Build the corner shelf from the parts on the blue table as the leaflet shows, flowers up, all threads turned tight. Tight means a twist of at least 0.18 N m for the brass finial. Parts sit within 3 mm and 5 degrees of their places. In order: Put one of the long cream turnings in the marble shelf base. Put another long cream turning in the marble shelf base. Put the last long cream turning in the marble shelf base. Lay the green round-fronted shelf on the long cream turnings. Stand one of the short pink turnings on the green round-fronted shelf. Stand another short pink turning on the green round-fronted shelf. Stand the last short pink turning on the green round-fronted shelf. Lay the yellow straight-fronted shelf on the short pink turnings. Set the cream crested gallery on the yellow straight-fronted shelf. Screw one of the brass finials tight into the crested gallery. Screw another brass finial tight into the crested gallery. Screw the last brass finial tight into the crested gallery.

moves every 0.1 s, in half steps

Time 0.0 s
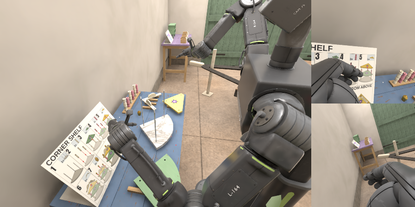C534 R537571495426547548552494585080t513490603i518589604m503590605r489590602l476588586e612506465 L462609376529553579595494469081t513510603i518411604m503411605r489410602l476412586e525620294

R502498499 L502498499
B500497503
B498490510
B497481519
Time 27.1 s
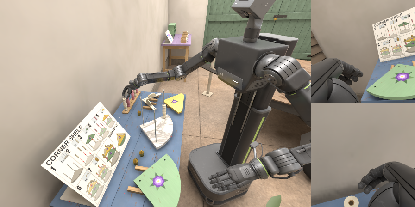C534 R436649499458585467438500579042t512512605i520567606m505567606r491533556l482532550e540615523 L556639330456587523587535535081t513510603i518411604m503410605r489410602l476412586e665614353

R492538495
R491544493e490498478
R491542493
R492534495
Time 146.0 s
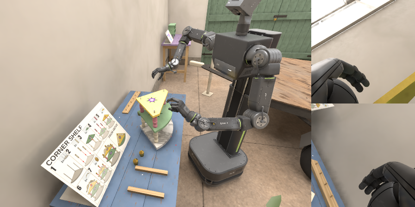C534 R494637553447585496420449467039t513514605i518565606m503566606r489567603l477566592e569562608 L516621423413520544517598489036t513485604i520437606m505437605r492466556l482467550e630635407

R457502510521542494500t500507499i500497499m500499499r500494500l500497500 L544522388494480466500
R460510506520540484500t500501500i500497500m500497500 L539522385493478464500
R466518500516534475500i500497500m500498500 L543522390492478462500
R471524491511528466500t501504500i500495500m500497500 L549522395492476462500
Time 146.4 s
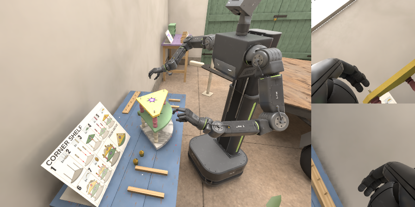C534 R487638556453587516412456480032t513518604i518562605m503563605r490562603l477563592e572581607 L522625406414538534536593489036t513485604i520437606m505437605r492466556l482467550e642628394

R475530479505520462500t500499500i500499500m500499500 L558524404492476462500
R478534470499510458500t500504499i500497499m500498499 L566524412494476462500
R482536462495500457500t500498500i500501500m500498500 L575524419494476462500
R486536456489492457500t500499500m500499500 L584524428492476462500
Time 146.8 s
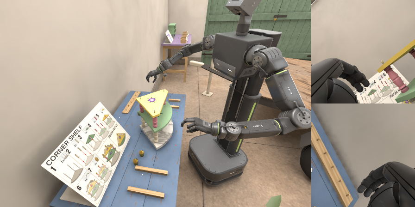C534 R483645552479596521402481489028t513520604i518559605m503561605r490561603l477563592e567595600 L534631387422560519560580493036t513485604i520437606m505437605r492466556l482467550e654614382

R488534451484486461500 L594524438492476462500
R491532448481480465500 L601524444492478462500
R491530446477476468500 L603524451492478462500
R491526446473472474500 L600522454492480462500
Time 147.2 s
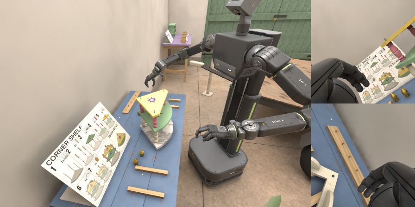C534 R482651543500599510402502480030t513518604i518561605m503561605r490561603l477563592e561600593 L551636376436576506577564499036t513485604i520437606m505437605r492466556l482467550e667597376

R493522445471470479500 L587520464495482468500
R492520443468470484500 L567516473495486474500
R492516443468470488500 L544510482496490482500
R493514445469468492500
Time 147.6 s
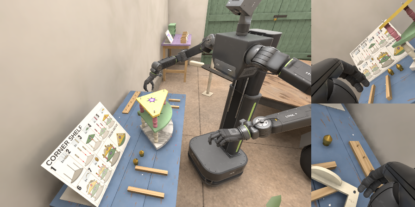C534 R480655532511599494408508462030t513518604i518561605m503561605r490561603l477563592e557603588 L563639370449586498586551505036t513485604i520437606m505437605r492466556l482467550e674583374

R493512445468468495500
R493510447466468495500
R491508448466468495500
R493510447465468498500
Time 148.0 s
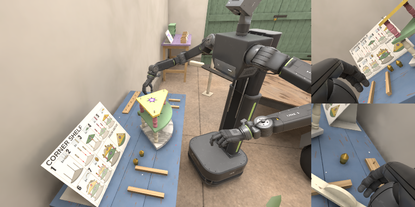C534 R479657522518596478417502444030t513518604i518561605m503561605r490561603l477563592e554607583 L564639370450587497587550505036t513485604i520437606m505437605r492466556l482467550e674582374

R493508452468472499500
R496506459474476499500
R498504471483484500500
hold
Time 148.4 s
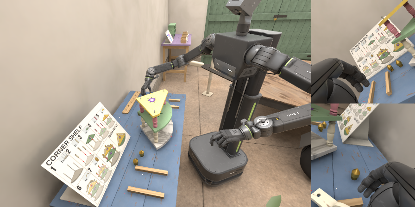C534 R478658515523591466427493432030t513518604i518561605m503561605r490561603l477563592e551611575 L564639370450587497587550505036t513485604i520437606m505437605r492466556l482467550e674582374

R500500494496496500500
hold
hold
hold
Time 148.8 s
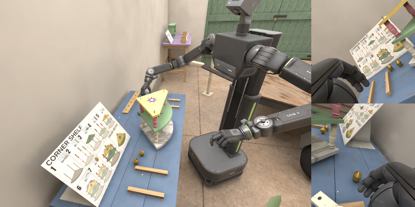C534 R478658514524591465428492431030t513518604i518561605m503561605r490561603l477563592e551611574 L564639370450587497587550505036t513485604i520437606m505437605r492466556l482467550e674582374

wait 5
R503514501
R503530501
R504546500 L501500502
R504552500
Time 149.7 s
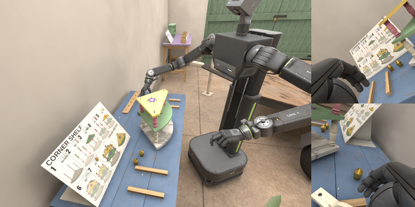C534 R478662514524590465428492431030t513518604i518561605m503561605r490561603l477563592e551612572 L564639370450587497587550505036t513485604i520437606m505437605r492466556l482467550e674582374

R504550500501502502500
R504544500
R503528501
hold
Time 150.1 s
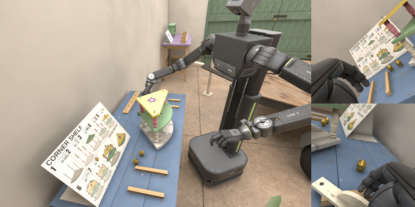C534 R479670514523591465428492432030t513518604i518561605m503561605r490561603l477563592e552615569 L564639370450587497587550505036t513485604i520437606m505437605r492466556l482467550e674582374

hold
Rt500502500i500497500m500498500r500496500l500497500
Rt500504500i500495500m500495500r500494500l500495500
Rt500504500i500495500r500494500l500495500
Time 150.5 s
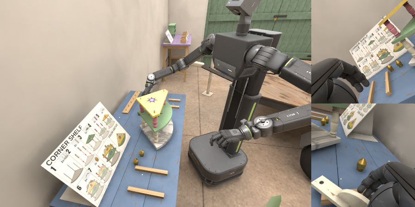C534 R478671514523591465427492432026t513520604i518558605m503559605r490558603l477561592e552615569 L564639370450587497587550505036t513485604i520437606m505437605r492466556l482467550e674582374

Rt500504500i500495500m500495500r500494500l500495500
Rt500504500i500495500m500495500r500494500l500495500
Ri500495500m500495500r500494500l500495500
Rt500503500i500495500m500495500r500494499l501495500
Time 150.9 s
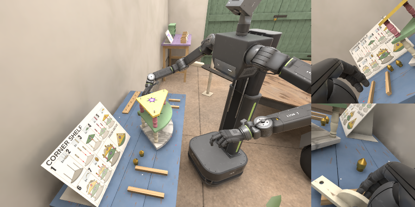C534 R478671514523591465427492432017t513524604i518553605m503553605r489552603l476555592e552615569 L564639370450587497587550505036t513485604i520437606m505437605r492466556l482467550e674582374

Rt500504500i500495500m500495500r500494499l501495500
Rt500504500i500495500m500495500r500494500l500495500
Rt500504500i500494500m500495500r500495500l500495500
Rt500504500i500494500m500495500l500495500
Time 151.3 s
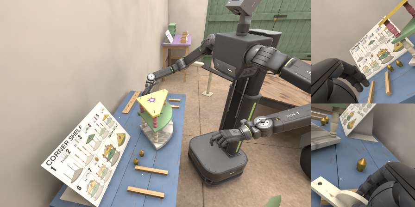C534 R478671514523591465427492432007t513528604i518548606m503547605r489545602l477549592e552615569 L564639370450587497587550505036t513485604i520437606m505437605r492466556l482467550e674582374

Rt499500500i500499499m500495500l500495500
Rt501513495i499492496m500498498r500497500l500495500
Rt503526489i499486493m500496497
Rt505534481i499481491m501493495
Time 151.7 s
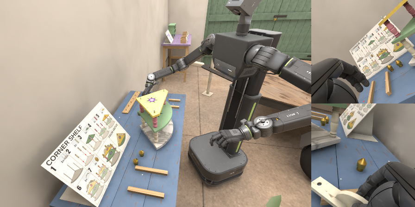C534 R478671514523591465427492432003t513529604i518546605m503544605r489542603l477543592e552615569 L564639370450587497587550505036t513485604i520437606m505437605r492466556l482467550e674582374

Rt504532483r501494497
Rt503532483i498479490m501491496r502493496l500499500 L503498501
Rt503530483m500491495
Rr501495498
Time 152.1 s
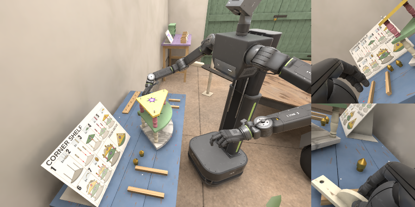C534 R478671514523591465427492432001t514531604i517546606m505544605r490540602l477541592e552615569 L564639370450587497587550505036t513485604i520437606m505437605r492466556l482467550e674582374

Rt502531483r500496498
hold
R503490501
R503474501
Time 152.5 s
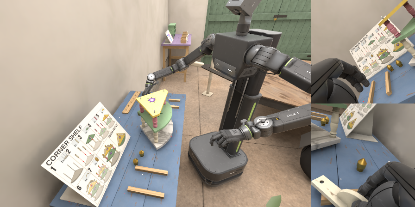C534 R478670513523591465427492432001t515531604i517547606m504544605r489540602l477541592e552615569 L564639370450587497587550505036t513485604i520437606m505437605r492466556l482467550e674582374

R503452501
R501430497
R502412493
R504396482t501531483i499478489m500493496r502495498e488464530
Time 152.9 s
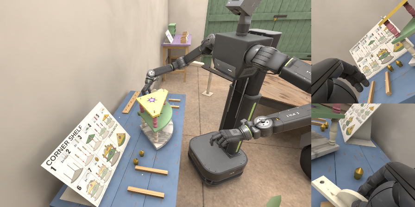C534 R478660513523591465427492432001t515531604i517547606m504544605r489540602l477541592e552612574 L564639370450587497587550505036t513485604i520437606m505437605r492466556l482467550e674582374

R504386471e484460525
R503378463498498501500
R504374460
R506372457
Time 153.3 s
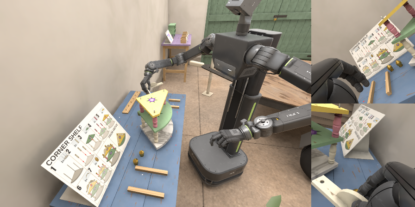C534 R479640507522591465428491431001t515531604i517547606m504544605r490540602l477541592e549606577 L564639370450587497587550505036t513485604i520437606m505437605r492466556l482467550e674582374

R505374456498500501500
R505376451
R506380442498500501500
R507386431t500530484
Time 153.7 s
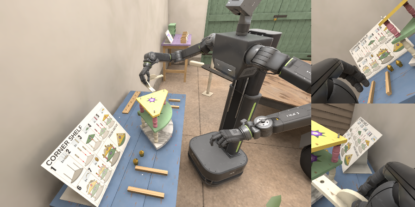C534 R479619499522591464428490432001t515531604i517547606m504544605r490540602l477541592e543600575 L564639370450587497587550505036t513485604i520437606m505437605r492466556l482467550e674582374

R506396419497500503500
R507408404
R507424393
R508442384499498503500
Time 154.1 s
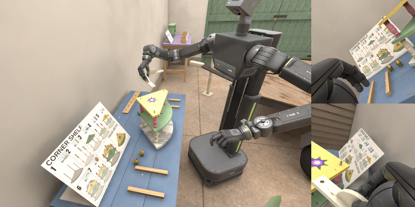C534 R480603483521591463428489432001t514531604i517547606m504544605r490540602l477541592e536596565 L564639370450587497587550505036t513485604i520437606m505437605r492466556l482467550e674582374

R510460377
R510474372
R511488368497500503500
R509498369
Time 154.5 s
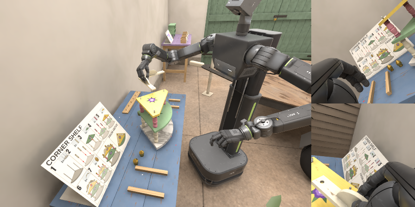C534 R481598461521591463429488431001t514531604i517547606m504544605r490540602l477541592e530593548 L564639370450587497587550505036t513485604i520437606m505437605r492466556l482467550e674582374

R509504369e488484398
R509506369t499530484m500493497
R509510375499500503500
R510514383
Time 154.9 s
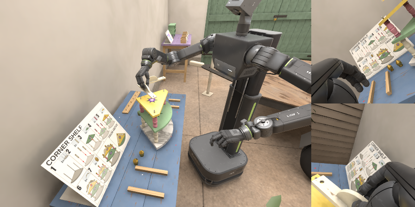C534 R482599439520591463429487431001t514531604i517547606m503544605r490540602l477541592e528590530 L564639369450587497587550505036t513485604i520437606m505437605r492466556l482467550e674582374

R507522410
R505530445
R502530476
R500522496
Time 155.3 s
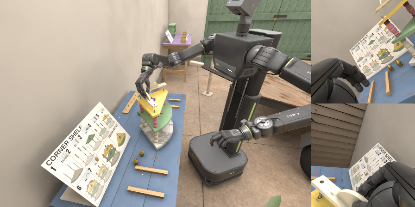C534 R483604426520591463429487431001t514531604i517547606m503544605r490540602l477541592e530589520 L564639369450587497587550505036t513485604i520437606m505437605r492466556l482467550e674582374

hold
hold
hold
hold
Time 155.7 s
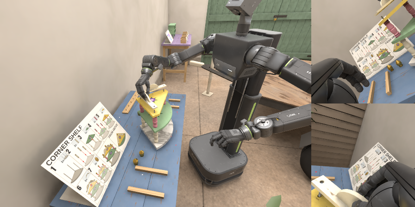C534 R483605426519591463429487431001t514531604i517547606m503544605r490540602l477541592e530590520 L564639369450587497587550505036t513485604i520437606m505437605r492466556l482467550e674582374

R503504503499500503500
R504510505
R504514505499500503500
R504516505499502503500t498530484r501494497
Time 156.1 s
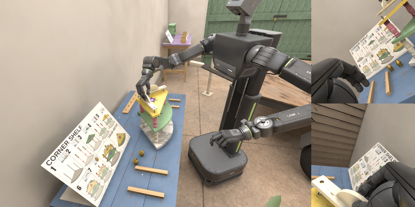C534 R483607426518591462429485431001t514531604i517547606m503544605r490540602l477541592e530591520 L564639370450587497587550505036t513485604i520437606m505437605r492466556l482467550e674582374

R501514504
R501510504
R501508502
R503508501
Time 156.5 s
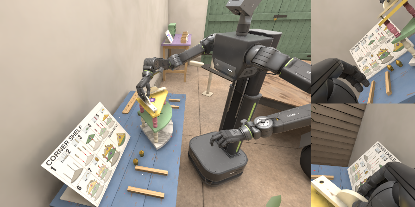C534 R483609426517591462429485432002t513531604i517546606m503544605r490540602l477541592e531593521 L564639370450587497587550505036t513485604i520437606m505437605r492466556l482467550e674582374

R503510501
R503508503
R501506504
hold
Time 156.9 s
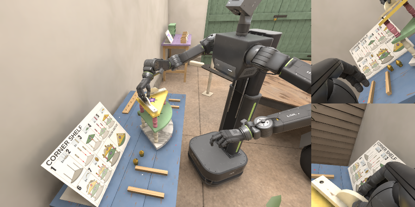C534 R483610426517591462429485432002t513531604i517546606m503544605r490540602l477541592e531594521 L564639369450587497587550505036t513485604i520437606m505437605r492466556l482467550e674582374

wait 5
R503496503
hold
R501496504
hold
hold
R501502504
R501508502
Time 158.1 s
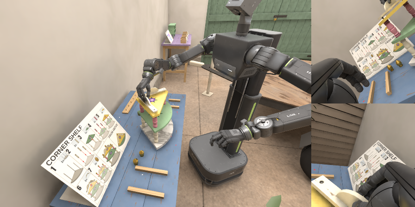C534 R483611426517591462429485432002t513531604i517546606m503544605r490540602l477541592e531594521 L564639370450587497587550505036t513485604i520437606m505437605r492466556l482467550e674582374

R501510502501500497500
R501510502t498523490i499483492m501495497r501495497
R501508504t499508497i500494498m500498499r500498499
Rt500499500i499501500m500501500r500501500l500501500
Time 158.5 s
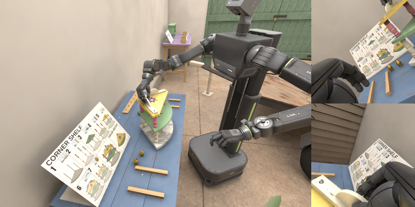C534 R483613426518591462429486431003t514530604i519546606m504544605r490540602l477541592e531594521 L564639369450587497587550505036t513485604i520437606m505437605r492466556l482467550e674582374

Ri499502500r500502500l500502500
Rt499499500i499502500m500502500r500502500l500503500
Rt499499500i500502500m500503500r500503500l500503500
Rt499495500i500506500m500507500r500507500l500507500
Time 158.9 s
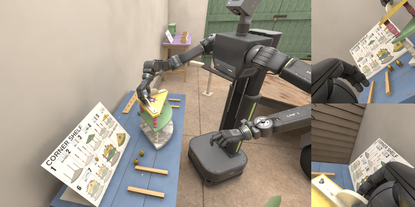C534 R483613426518591462429486431008t513527604i517550606m503547605r490543602l477544592e531594521 L564639370450587497587550505036t513485604i520437606m505437605r492466556l482467550e674582374

Rt499489500i500511499m500511500r500513500l500514500
Ri500511499m500512500r500517500l500516500
Rt500494500m500509500r500512500l500510500
Ri500503500r500507500l500507500
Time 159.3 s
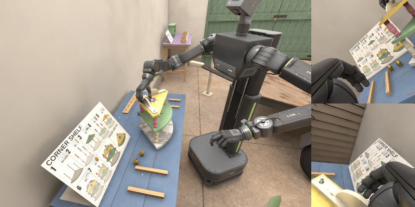C534 R483613426518591462429486431029t513518604i517561605m503559605r490559602l476559592e531594521 L564639370450587497587550505036t513485604i520437606m505437605r492466556l482467550e674582374

hold
R503498501
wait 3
R501478504
R502458506
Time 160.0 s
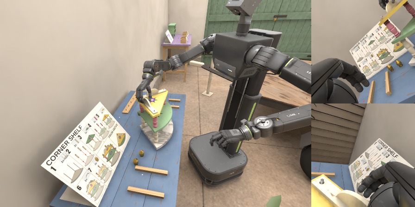C534 R483612426518591462429486431030t513518604i517561605m503560605r490561602l476562592e531594520 L564639370450587497587550505036t513485604i520437606m505437605r492466556l482467550e674582374

R505430519498502501500
R508416540499506498500
R513430576499512496500
R519454610498516494500e492510601
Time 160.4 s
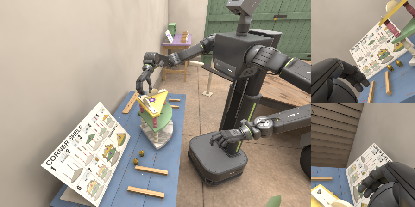C534 R484600432518590461426486434030t513518604i517561605m503560605r490561602l476562592e529591525 L564639369450587497587550505036t513485604i520437606m505437605r492466556l482467550e674582374

R523476632498520494500e501522623
R525486642497520492500
R525490644497520492500e516508637
R525492644497520492500e523496638
